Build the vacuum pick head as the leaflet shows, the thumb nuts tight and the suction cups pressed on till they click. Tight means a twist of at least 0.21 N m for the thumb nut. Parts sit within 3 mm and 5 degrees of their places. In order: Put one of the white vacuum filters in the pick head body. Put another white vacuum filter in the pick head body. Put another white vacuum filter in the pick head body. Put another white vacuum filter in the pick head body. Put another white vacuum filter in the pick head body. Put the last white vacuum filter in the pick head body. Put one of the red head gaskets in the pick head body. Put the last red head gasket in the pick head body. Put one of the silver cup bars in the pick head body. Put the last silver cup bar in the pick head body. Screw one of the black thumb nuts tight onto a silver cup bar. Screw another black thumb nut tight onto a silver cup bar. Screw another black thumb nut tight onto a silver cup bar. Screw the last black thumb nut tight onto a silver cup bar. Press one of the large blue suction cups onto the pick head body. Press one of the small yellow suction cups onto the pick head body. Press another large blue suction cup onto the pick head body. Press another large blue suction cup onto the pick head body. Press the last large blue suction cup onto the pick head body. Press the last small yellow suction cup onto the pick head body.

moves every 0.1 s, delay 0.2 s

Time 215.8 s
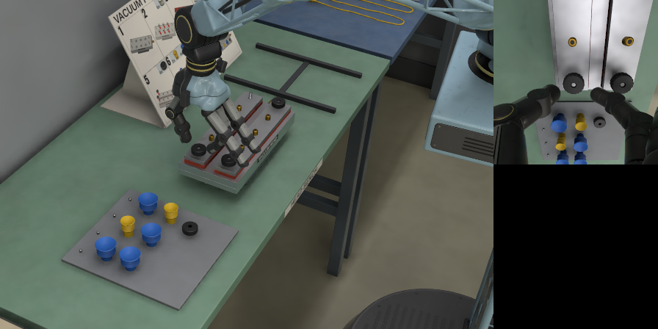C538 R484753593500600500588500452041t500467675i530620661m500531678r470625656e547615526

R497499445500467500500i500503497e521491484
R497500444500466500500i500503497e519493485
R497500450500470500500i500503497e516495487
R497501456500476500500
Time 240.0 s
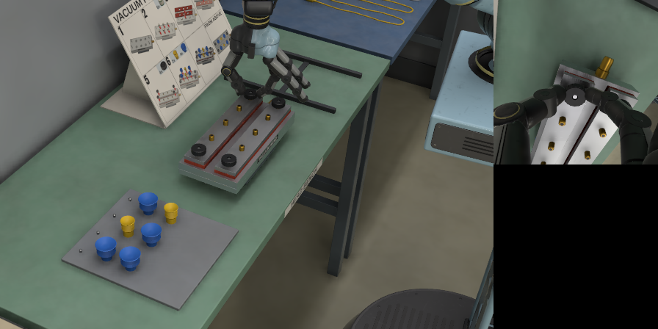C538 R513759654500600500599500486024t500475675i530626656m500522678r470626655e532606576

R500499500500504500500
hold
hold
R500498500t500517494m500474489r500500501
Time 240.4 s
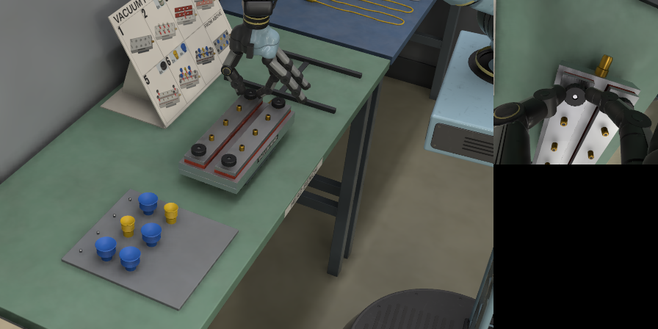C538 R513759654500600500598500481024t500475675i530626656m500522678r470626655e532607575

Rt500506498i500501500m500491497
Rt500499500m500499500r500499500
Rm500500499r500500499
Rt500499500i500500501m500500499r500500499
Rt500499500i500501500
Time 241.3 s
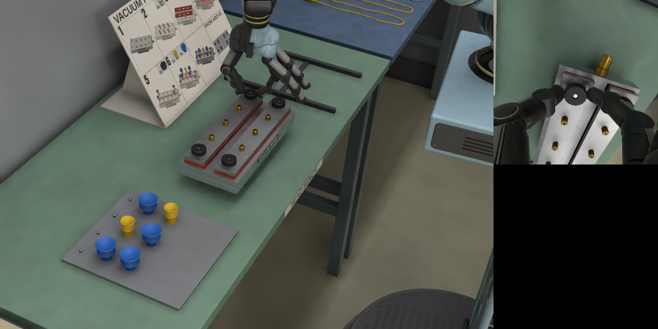C538 R513759654500600500598500480030t500472676i530626656m500525678r470625656e532606575

R500497500t500499500
R500491500t500496500i500499501m500504500r500499501
R498485495500499500500
R493481484500498500500
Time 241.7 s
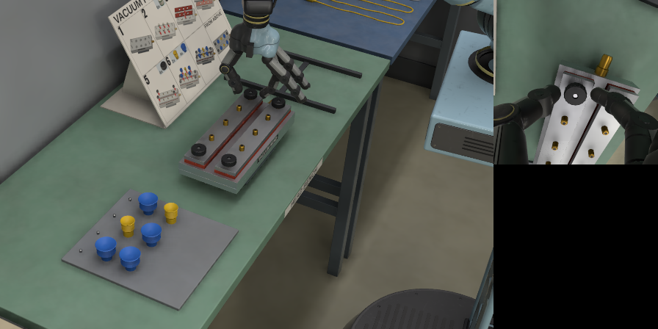C538 R513758654500600500598500480041t500467676i530625656m500531678r470625656e532606575

R487483471500497500500e512491472
R481491458500496499500e511497465
R478498450500495499500e511500463
R477500448500493500500e511501464
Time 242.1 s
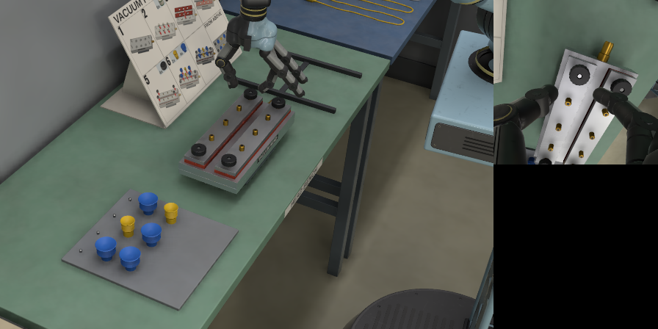C538 R510751647500600500599500483048t500463676i530625657m500535678r470625656e537602568

R477500448499492500500e511501466
R477500449499493499500
R477500449500492499500
R477500448500491500500
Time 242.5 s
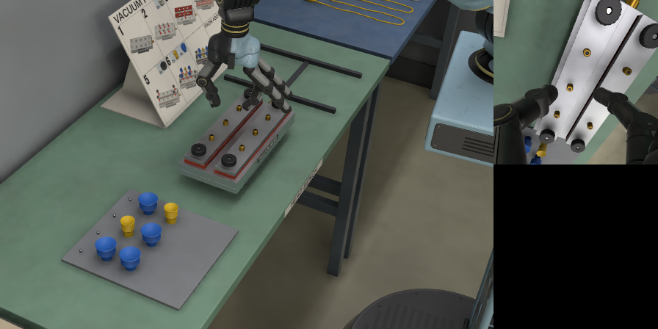C538 R500750625501600500600499493048t500463676i530624657m500535678r470625657e542602552

R477500448499491500500e511505472
R477500449499492500500e510507473
R477500449500492500500e510507475
R477500448500491500500e509508476
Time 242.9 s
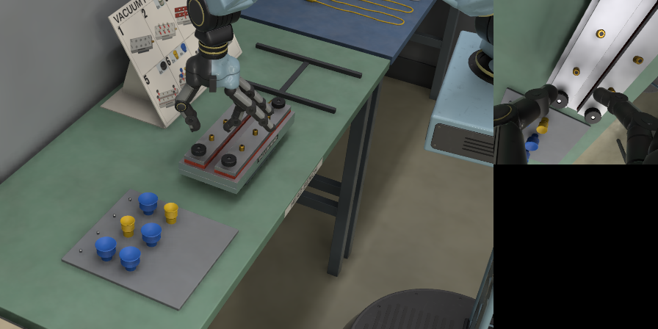C538 R489750602502600500600498505048t500463676i530624657m500535678r470625657e546604539

R477500448499491500500e508509478
R477500448499491500500e508510479
R478500449500492500500
R477500449500492500500
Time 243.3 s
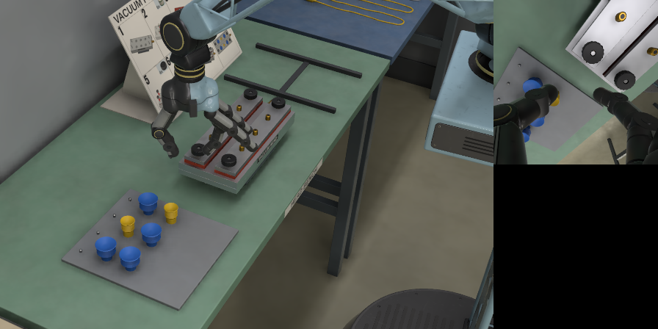C538 R479750580502600501598498518048t500463676i530624657m500535678r470625657e550608528

R478505450499493500500
R479515454499494500500e498522484
R483525461499494500500
R489532475500495501500
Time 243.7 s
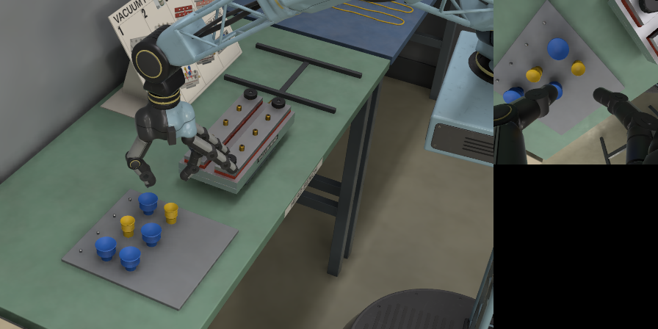C538 R469751557503600501595497530048t500463676i530624657m500535678r470625657e553614519

R494532489499497501500
R498524497
R500514501
R500505500500499501500
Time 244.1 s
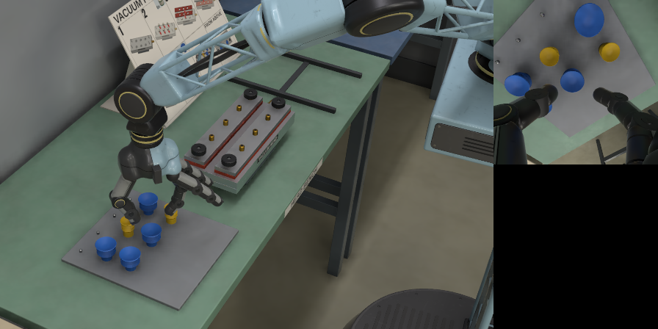C538 R463765545504600501593496537048t500463676i530624657m500535678r470625657e548627515

R500501500
hold
hold
R500505501
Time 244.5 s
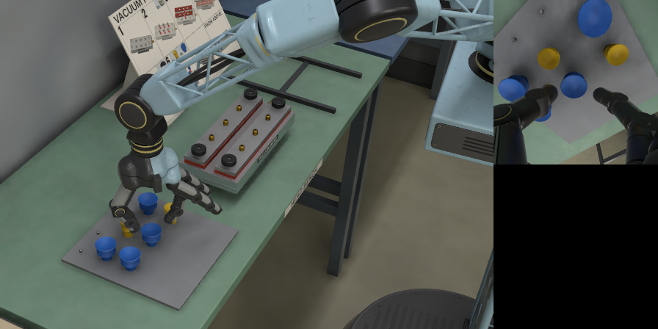C538 R463768545503600501593497538048t500463676i530624657m500535678r470625657e548627515

R500511501
R500516501
R500516501
R500513501
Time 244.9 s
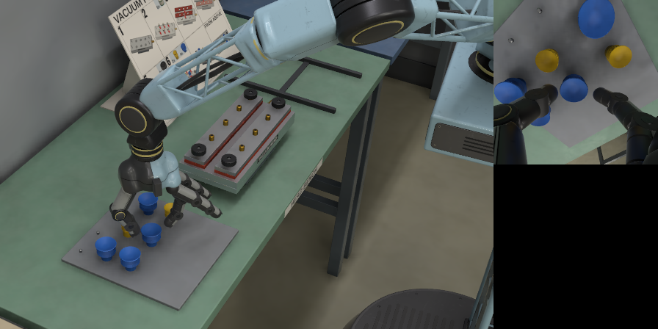C538 R463771545503600501593497537048t500463676i530624657m500535678r470625657e547629515

R500509501e498508498
R500505500
hold
hold
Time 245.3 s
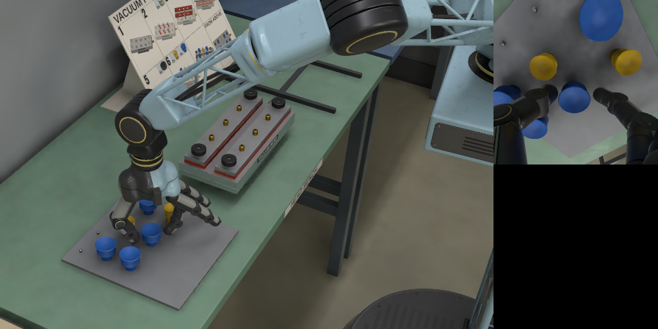C538 R463776545503600501593497537048t500463676i530624657m500535678r470625657e545633515

hold
Rt500503500m500496500
Rt500507500m500493500
Rt500510500m500490500
Rt500512500m500489500
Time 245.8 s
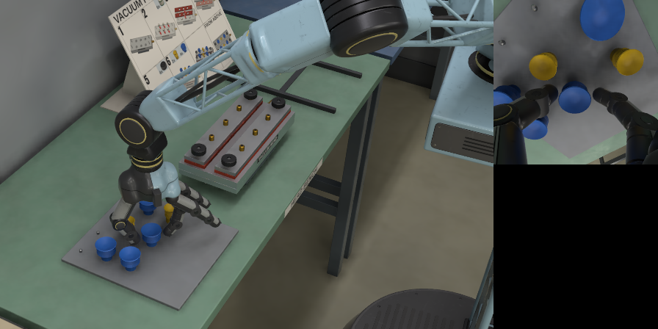C538 R463776545503600501593497537046t500464676i530624657m500533678r470625657e545633515

Rt500508500m500489500
Rt500502499i500499501m500495498r500499501
Rt500504498i500495504m500490496r500493506
Rt500507497i500493506m500486494
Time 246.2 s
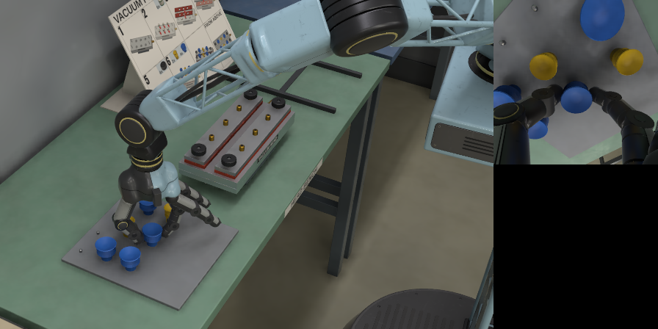C538 R463776545503600501593497537033t500471677i530624657m500527680r470625657e545633515

Rt500508497i500492506m500488496r500492506
Rt500510497i500492506m500487496r500492506
Ri500492506r500492506
Ri500492505r500492505
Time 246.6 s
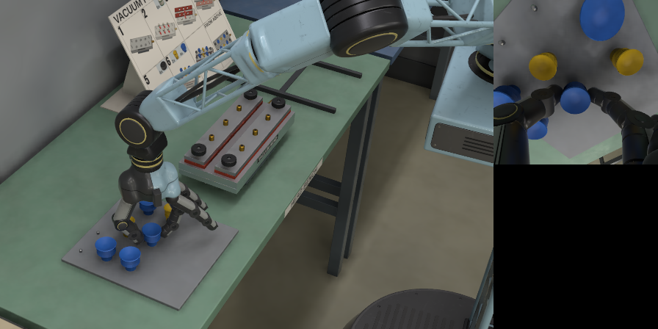C538 R463776545503600501593497537030t500471676i530617664m500525678r470617663e545633515

Ri500492505r500492505
R500496501i500492505r500492505
R500489501i500492505r500492505
R501479500i500492505r500492505
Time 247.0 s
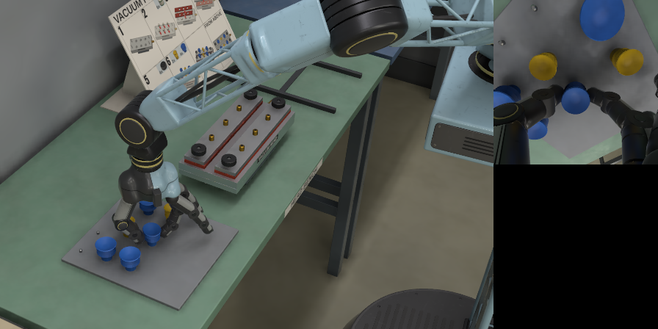C538 R463776545503600501593497537028t500473675i530607670m500524677r470607670e545633515

R501469500
R501460504
R504455510e514471504
R510458522e512471507
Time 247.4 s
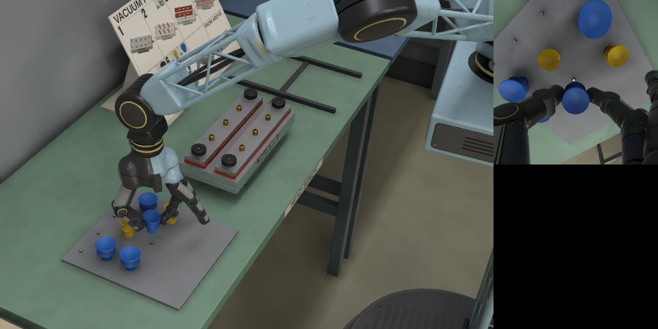C538 R463766545502600501593497537027t500473675i530599675m500523677r470599675e548627515

R515469535e507472513
R518482545500501499500e501476518
R520492550e497482520
R521497550e496485520
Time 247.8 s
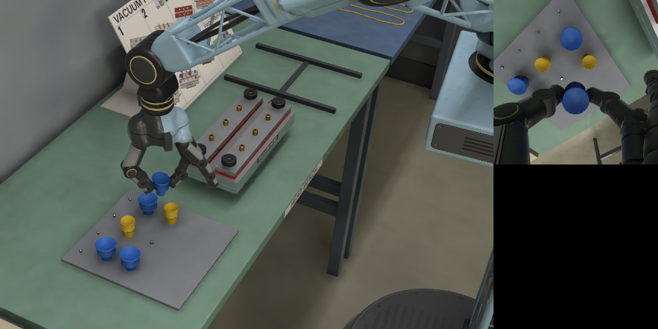C538 R468750557502600501593498537027t500473675i530598676m500523677r470598676e553614519

R521499550e494487521
R521499550e493488522
R521500551e492489524
R521500550e492490525
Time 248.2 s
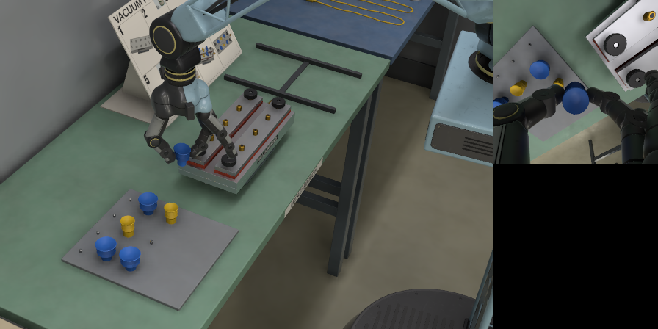C538 R477748579503600500593497537027t500473675i530598676m500523677r470598676e551606529

R521500550e492491526
R519501546e492493524
R516504538e491497521
R511508526e492501514
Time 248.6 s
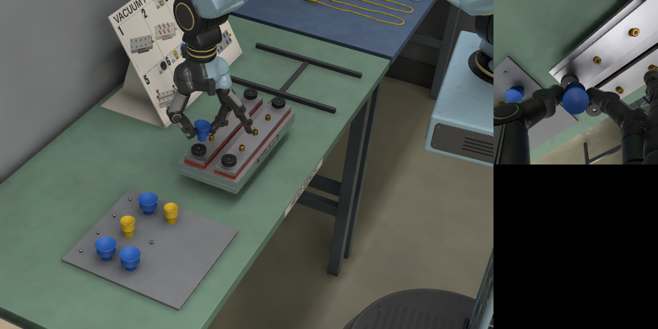C538 R487749603503600500593497537027t500473675i530598676m500523677r470598676e546601543

R505511513
R502509504
R501504501
hold
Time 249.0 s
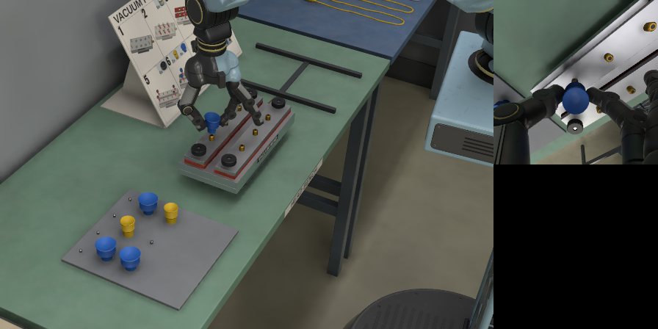C538 R490752610503600500593497537027t500473675i530598676m500523677r470598676e544602548

hold
hold
R500502500501500501500
R500504500
R500506499
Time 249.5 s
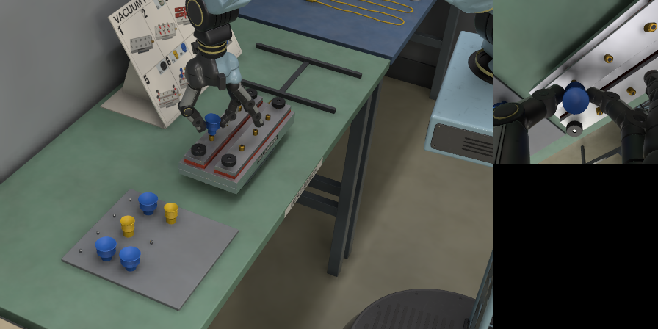C538 R491753610503600501593497537027t500473675i530598676m500523677r470598676e543602548

R500505499
R501503500
R501501500
hold
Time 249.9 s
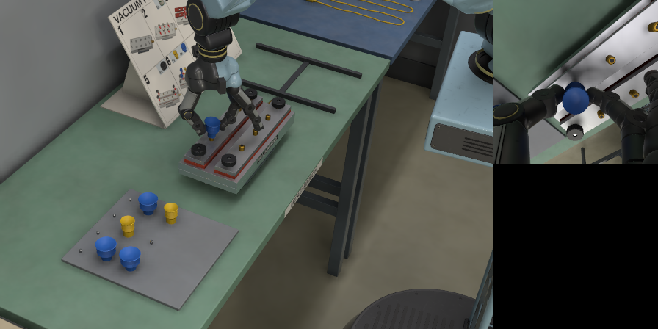C538 R490755610502600501593497537027t500473675i530598676m500523677r470598676e542603548

hold
Rt500514496i500503498m500480493r500502499
R500501500t500522492m500468486
R500502500t500523491i500501499m500467485r500501499
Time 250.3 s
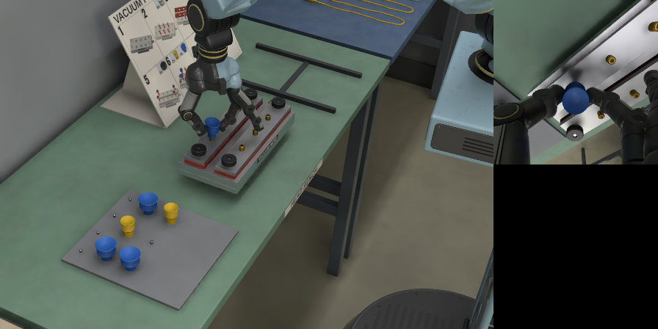C538 R491755610502600501593497537026t500473675i530598676m500523677r470598676e542603548

R500503500i500498501m500467485
R500505501t500522491i500497501m500467485r500499500
R500506501i500497501r500497501
R500508500
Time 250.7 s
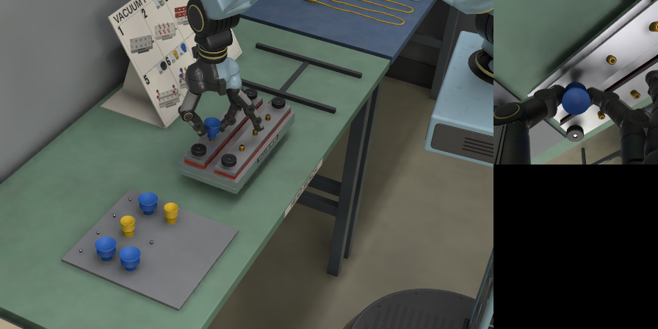C538 R490756610502600501593497537024t500475675i530599675m500522677r470599675e542603548

R500507501i500498501r500497501
R501504501
R501506500
hold
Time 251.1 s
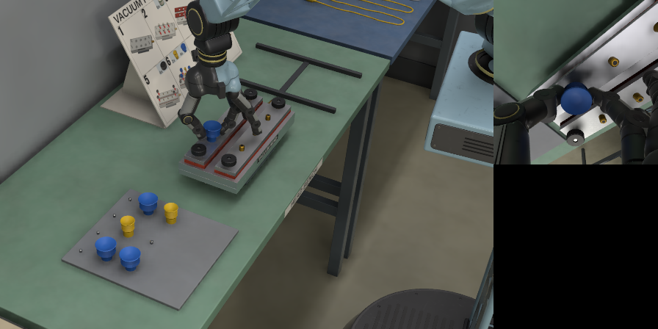C538 R490758610502600501593497537026t500474675i530596676m500523678r470595676e541605548

R500500501
hold
hold
hold
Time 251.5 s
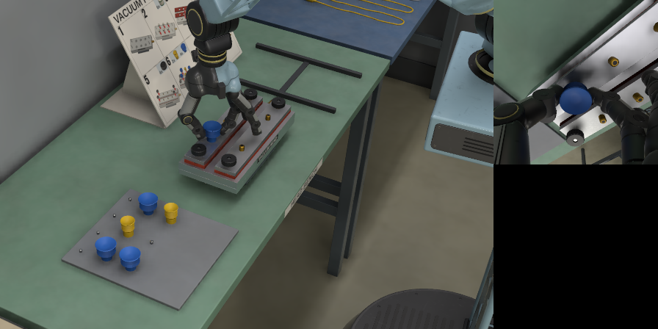C538 R490758610503600501593497537028t500473675i530595676m500524678r470595676e541605548

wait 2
R501500500t500515495m500477492
R501499500t500503499m500495499
Rt500501500m500499500
R500499501t500501500m500499500
Rt500501499m500500499
Rt500501499m500500499
Rt500498499m500503500
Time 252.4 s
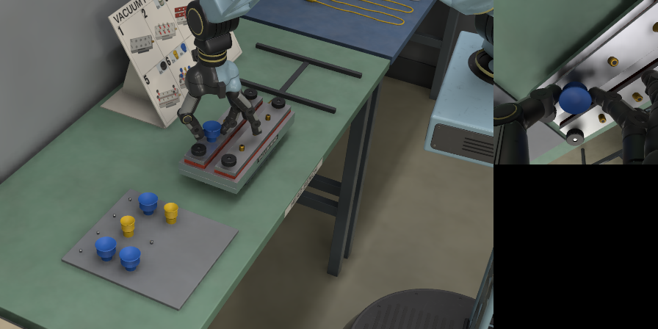C538 R490757610502600501593497537036t500469676i530595676m500527678r470595676e541605548

R501499500t500494499i500513493m500508500r500514493
Rt500492499i500519489m500509500r500517491
Rt500494500i500519488m500505500r500517490
R500499500t500498500i500516489r500516489
R500493500i500512491r500513490
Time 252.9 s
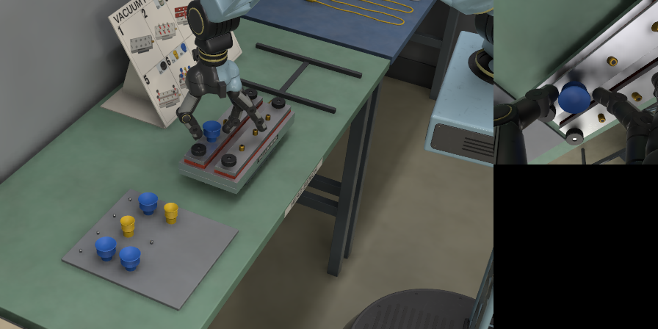C538 R491757610502600501593497537049t500463675i530609669m500535678r470608669e541604548

R499485499i500508494r500509493
R496477495500501500500
R492473488500502500500i500502498r500504496
R483480474500504500500r500503497
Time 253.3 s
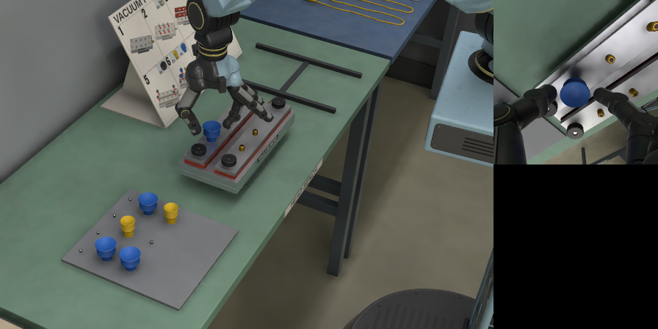C538 R490753610502600501593497536050t500462675i530624658m500535678r470621660e543602548

R474491460500506500500e507511472
R469498454500508499500i500503497r500504496e503518469
R469500453500509500500r500504496e501520472
R469500455499510500500e501519475
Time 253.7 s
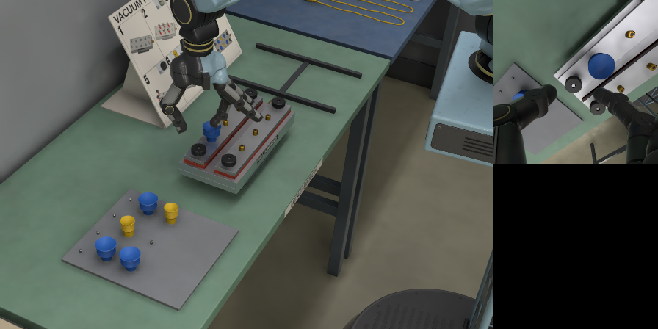C538 R480746594503600502596497528050t500462675i530622659m500535678r470622660e548604536

R469500455499511500500
R469501454500511501500r500503497
R470502454500511501500
R470503455499511501500r500503497e498524483
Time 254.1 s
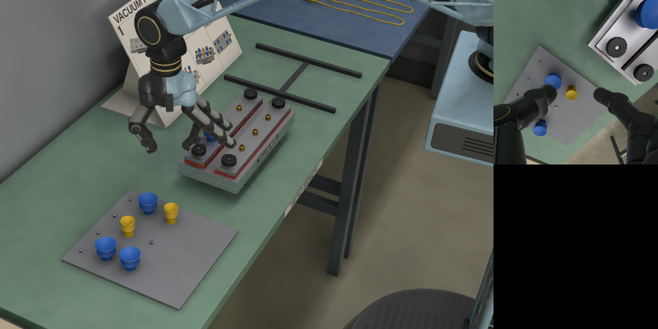C538 R468745577503600501599496513050t500462675i530622659m500535678r470622659e548610528

R470508457499510501500e495527485
R475523464499509501500e491531489
R482536473499508501500e488534492
R489541485499507501500r500503497
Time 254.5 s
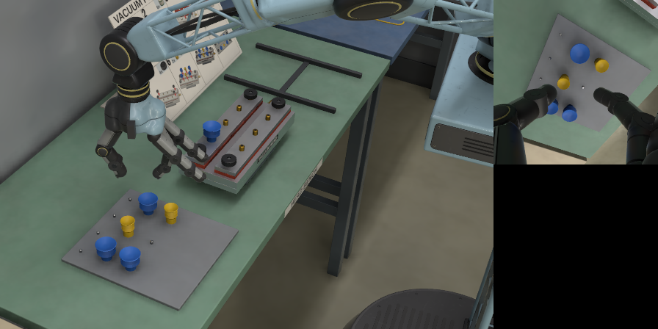C538 R454750555503600501600497495050t500462675i530622659m500535678r470621660e546625519

R494537493499505501500
R499527498499503501500
R500517501r500503497
R501508501
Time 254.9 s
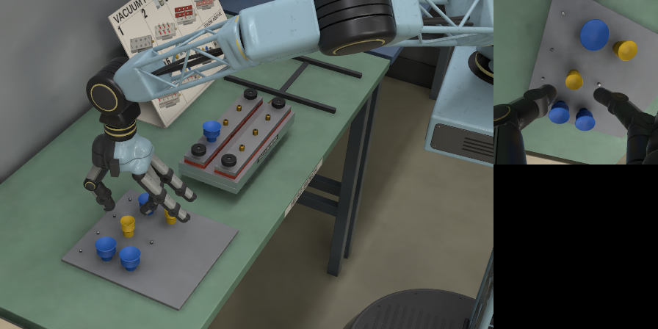C538 R450766551503600500599497487050t500462675i530622659m500535678r470620661e542637518

R500502501r500503497
Rr500503497
R500500501500501500500r500503497
R500500501r500503497
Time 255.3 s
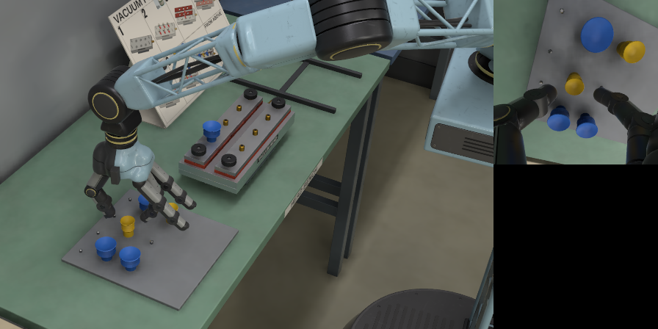C538 R450768551503600500599497487050t500462675i530622659m500535678r470618662e541638518

R500500501500500500500r500503497
R500498501r500504496
R501493500
R502487500500499500500r500506495
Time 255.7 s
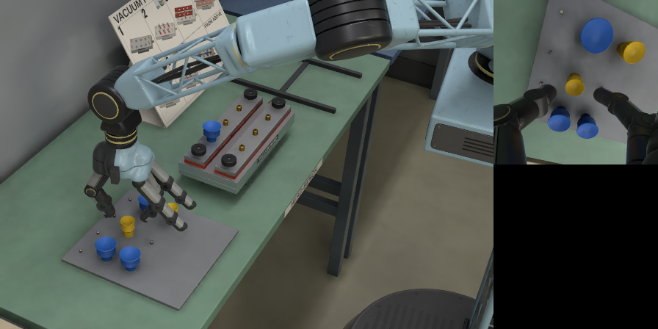C538 R450768551503600500599497486050t500462675i530622659m500535678r470616665e541638518

R507480502
R514476504500499499500e512480496
R527479507r500505496e518475493
R537487509500499500500r500505496e520473493
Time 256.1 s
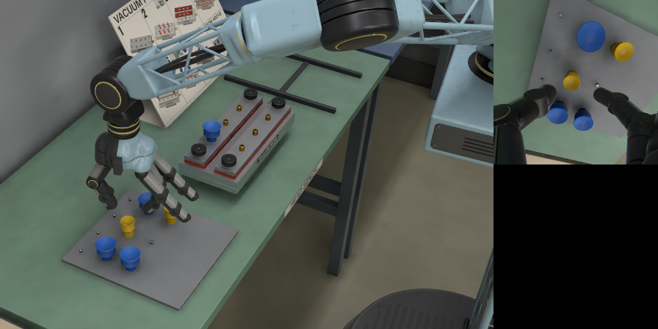C538 R452761552502600500599498487050t500462675i530622659m500535678r470618663e543633518

R537493511500499500500r500505496e518476494
R531498509500499499500r500504496
R520503506r500503497
R512506503
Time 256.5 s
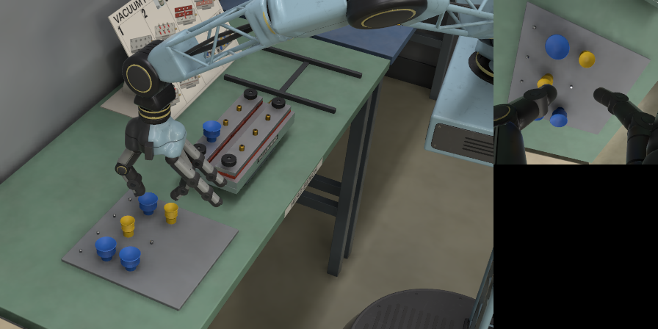C538 R467756555502600499599498489050t500462675i530622659m500535678r470622659e551622515

R505504501
hold
hold
hold
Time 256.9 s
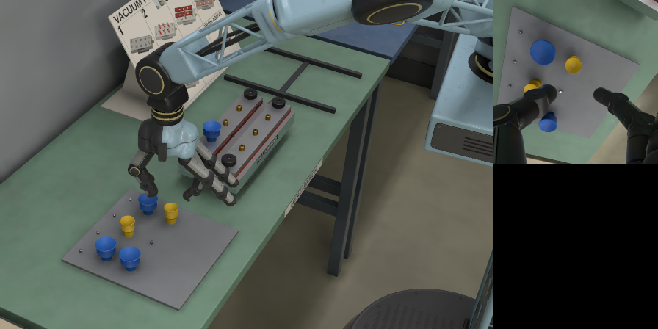C538 R471758556503600499599497489050t500462675i530622659m500535678r470625657e553620515

R496497500
R490495498501501500500
R481496495500502500500
R472499492500503500500
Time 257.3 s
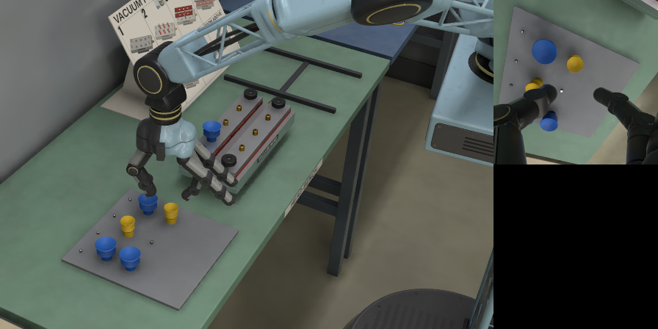C538 R470757556503600500599497489050t500462675i530622659m500535678r470625657e552620515

R465505492500505500500
R463511491500506500500
R472519493499505501500e484528504
R483524496499504501500
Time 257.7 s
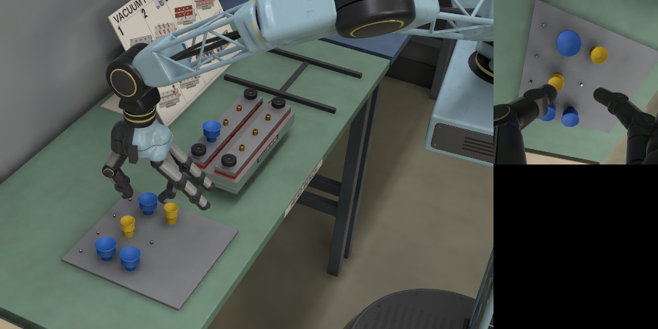C538 R457758553504600500598496483050t500462675i530622659m500535678r470625657e548627516

R493520499500503501500
R498514500
R500507500
hold
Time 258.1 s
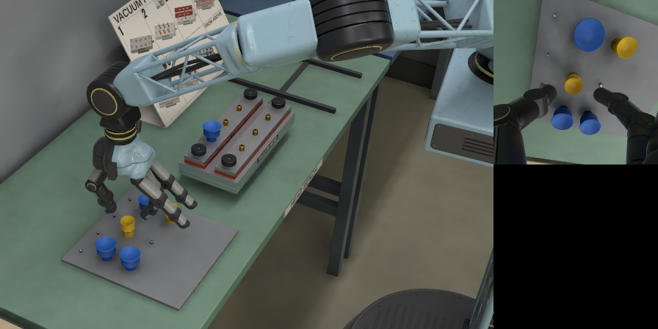C538 R451767551504600500597496477050t500462675i530622659m500535678r470625657e542638517

hold
hold
R500505501t500503500i500503498m500497500
R500511501499500500500t500504500m500495500
R500516501m500495500
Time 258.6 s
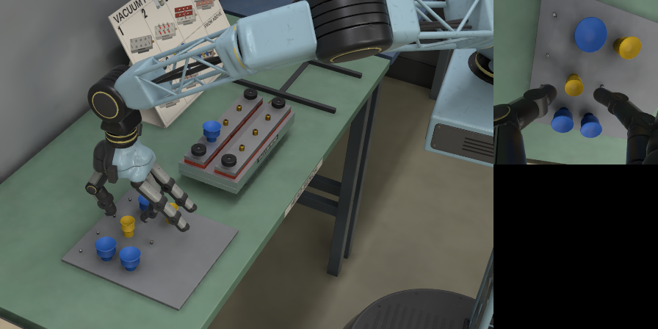C538 R450768551503600500597497477050t500462675i530622659m500535678r470625657e542638517

R500516501t500504500m500496500
R500513500t500500501m500499500
R499508500t500505499i500498502m500491498r500498502
R500504500t500501500i500501500m500499500r500501500
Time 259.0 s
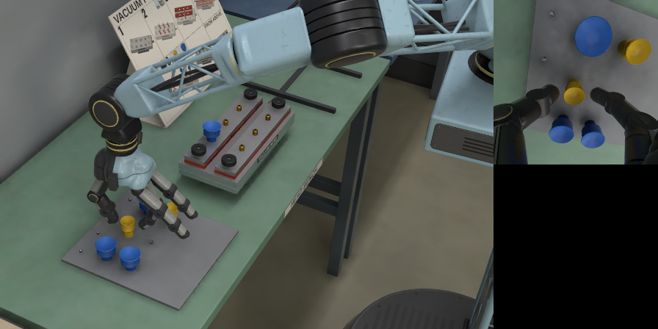C538 R450774552503600499597497477041t500466675i530624657m500530678r470625657e540642518

Rt500502500m500498500r500501500
Rm500504501
hold
Rm500499500
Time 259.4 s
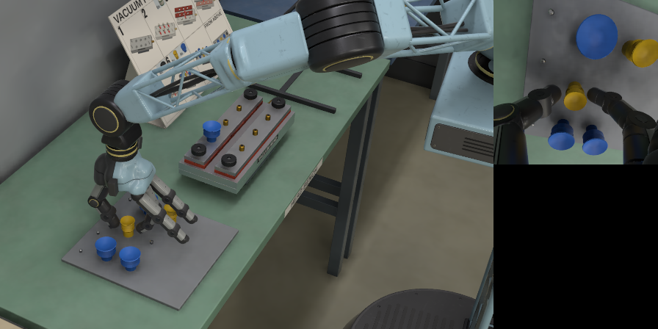C538 R450776551503600499597497477036t500468675i530625657m500526677r470625657e539643518

Rt500504500m500494500
Rt500507500i500501499m500491500
Rt500510500m500489500
Rt500511500m500495500
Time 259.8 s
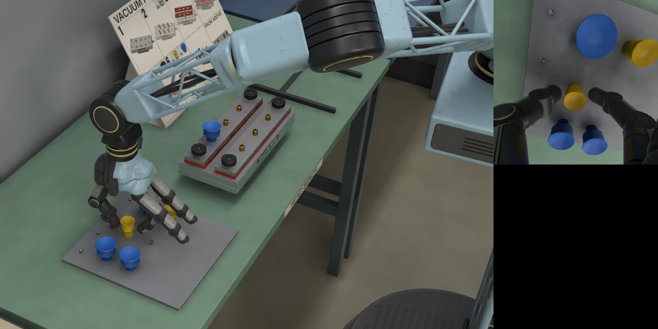C538 R450776551503600499597497477034t500469676i530624658m500526678r470625657e539643518

Rt500500499i500501499m500498499
Rt500501499i500499500m500493497r500497503
Rt500503498i500495504m500487495r500493506
Rt500506498i500492506r500493506
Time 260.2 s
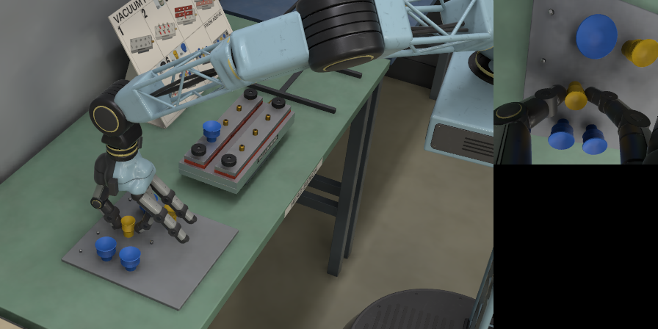C538 R450776551503600499597497477024t500475676i530623658m500522679r470625657e539643518

Rt500508497i500493505r500492506
Ri500496503r500492506
Ri500499501m500490497r500492506
Rt500507498r500492505
